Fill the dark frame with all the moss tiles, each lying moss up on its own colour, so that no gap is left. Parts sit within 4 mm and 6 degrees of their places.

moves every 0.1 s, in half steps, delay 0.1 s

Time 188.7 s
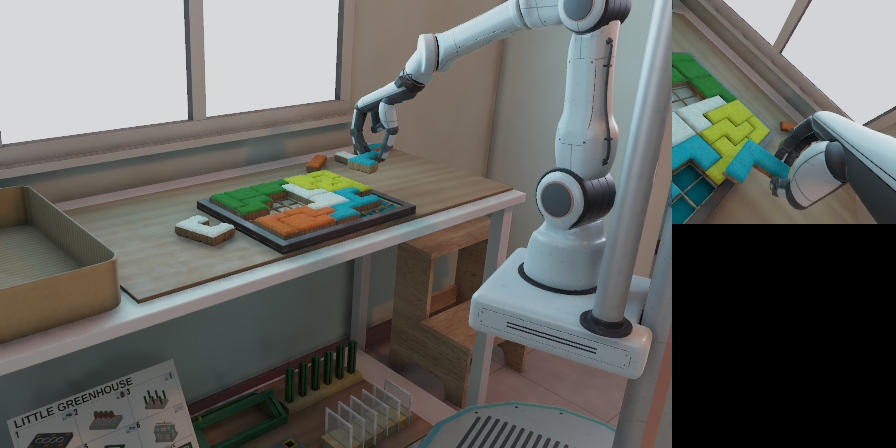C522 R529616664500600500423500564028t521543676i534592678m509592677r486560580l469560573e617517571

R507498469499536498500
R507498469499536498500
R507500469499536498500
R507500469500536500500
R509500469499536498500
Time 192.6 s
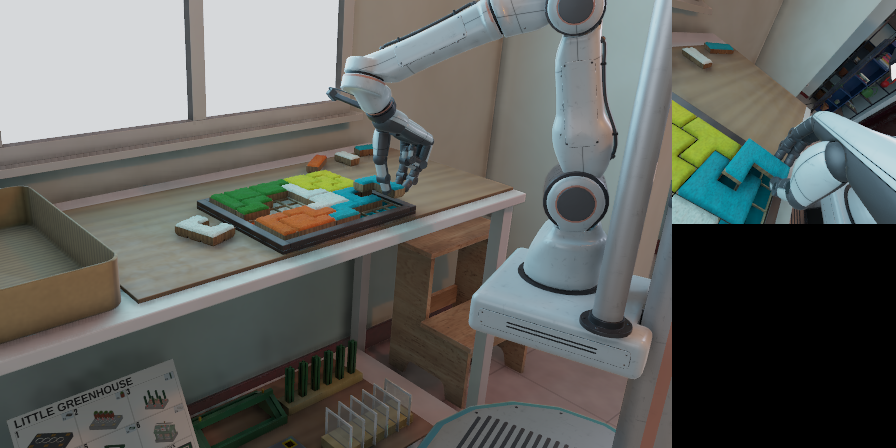C522 R539623622501600500575500566028t522542677i534592678m509591678r485561579l469560573e608518569

R503504501500494500500
R502506499
R502508499
R503510501
R503510501t501520494
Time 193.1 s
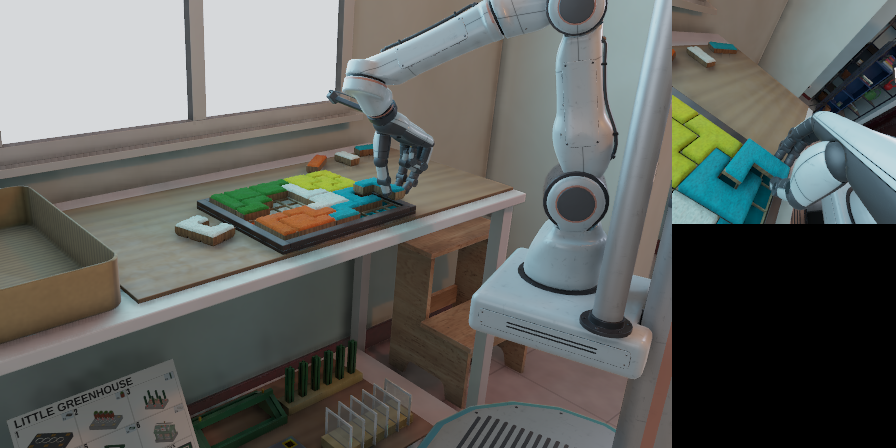C522 R540624622501600500573500568028t522542677i534592678m509591678r485561579l469560573e608518569

R502508499
R502506499
hold
hold
R500500500
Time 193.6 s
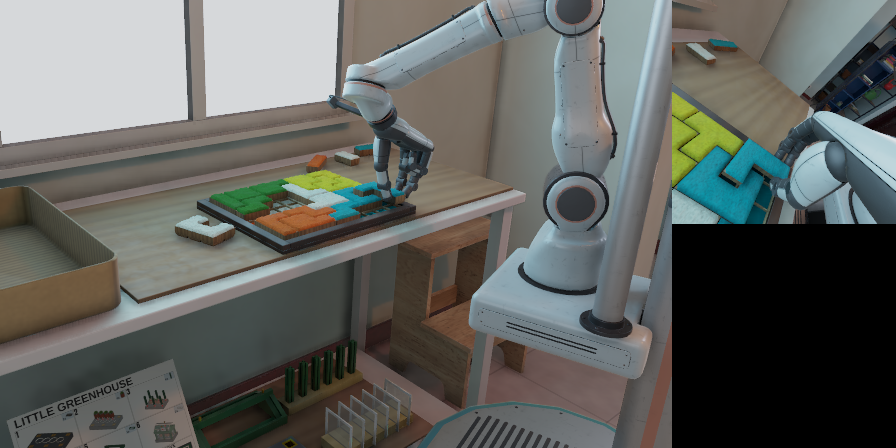C522 R540627622501600500573499568028t521542677i534592678m509591678r485561579l469560573e607518569

hold
hold
R498504501500498500500
R496510500
R497512499
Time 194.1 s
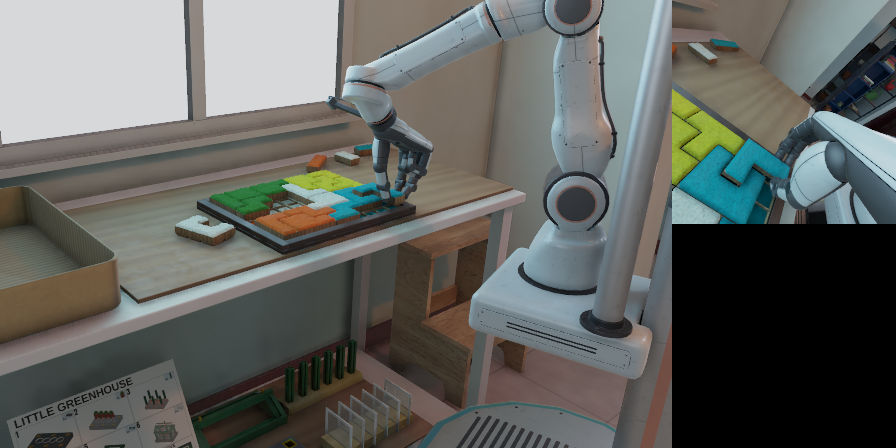C522 R539628622501600500573499568028t521542677i534592678m509591678r485561579l469560573e607518570

R500508500
R502506499
R502504499t501515496i499492498m500493497
R503502501t500505499i500497499m500498499
R505500502t500499500i500501500m500501500
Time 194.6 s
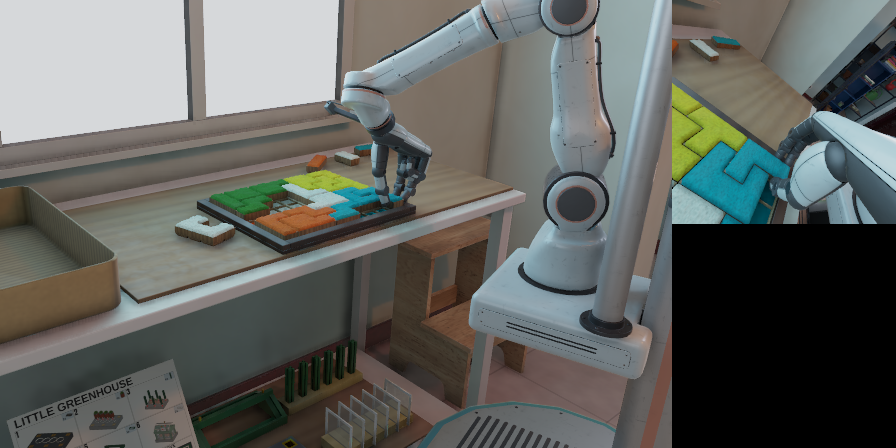C522 R539630622501600500573499568029t521542677i534592678m509592678r485561579l469560573e605518570

Rt500499500i500502500m500501500
Rt500499500i500503500m500502500
Rt500498500i500503500m500502500
Rt500495500i500505500m500505500r500499502l500499502
Ri500506500m500504500l500500504
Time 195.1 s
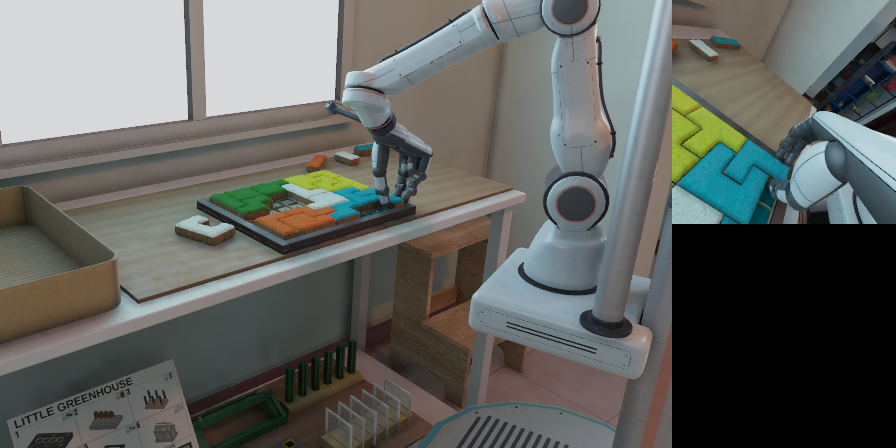C522 R539630622501600500573499568035t521539677i534595678m509594678r485561579l469560573e606518570

Rt500497500r500497509l501498505
R503494501i499504501r500498506l502497508
R503484501
R500470504i500498500r500500503l500499503
R498460511r500500503l500500503
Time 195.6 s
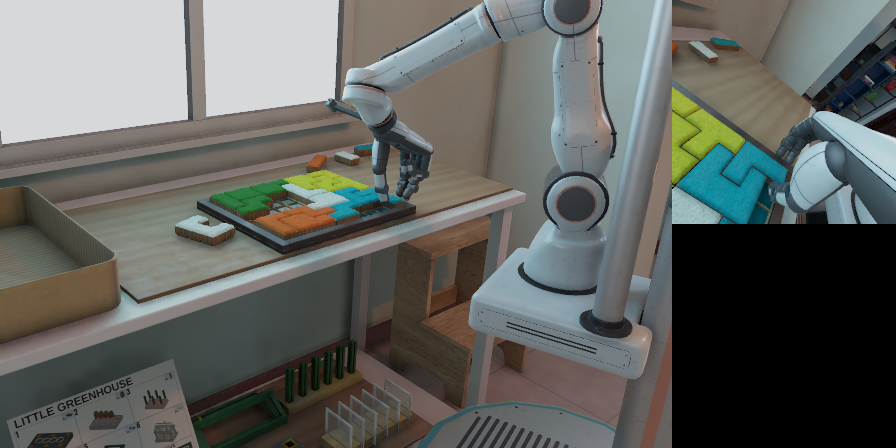C522 R540628623501600500573499569044t521535677i533601679m509598678r485558587l469556581e607518570

R495456526t500498500i500499500m500502500
R490460545i500501500r500500503l501500502
R484468564r500500503l501499501
R480476581
R478484592r500500502
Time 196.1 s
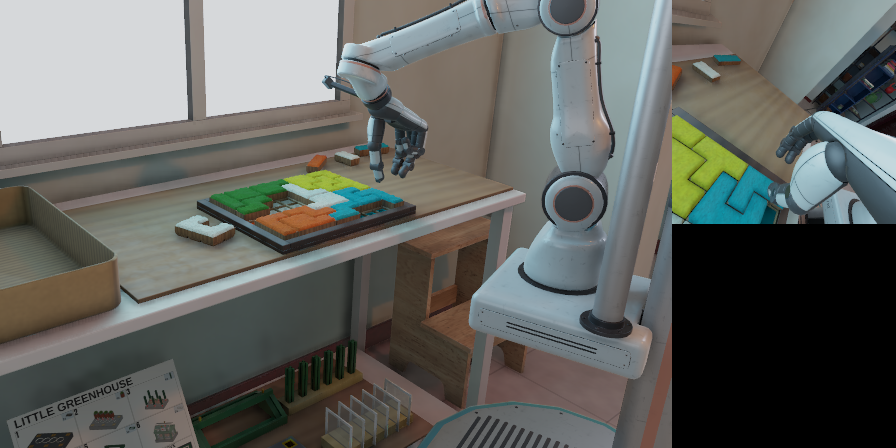C522 R536617634501600499573500568046t521533677i534600678m509600678r486557592l469556584e606518571

R477492599
R477498599
R476500597
R476498597
R476498597
